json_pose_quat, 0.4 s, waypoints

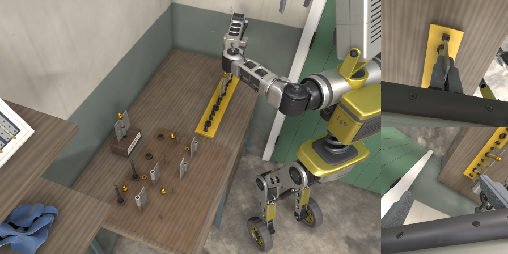R 404 -5 477, 0 0 -100, 0 100 0, 110. L 579 138 148, 0 0 -100, -71 -70 0, 3. Base. Camera -488 846 1082, 59 -26 -76, -40 -92 0
{"right": {"position": [0.404, -0.005, 0.477], "rotation": [0.000, 0.000, 1.000, 0.000], "gripper": 0.110}, "left": {"position": [0.579, 0.138, 0.148], "rotation": [0.001, -0.923, 0.385, -0.001], "gripper": 0.003}, "base": [0.000, 0.000, 0.000]}

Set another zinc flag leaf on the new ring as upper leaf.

{"left": {"position": [0.579, 0.138, 0.109], "gripper": 0.000}}
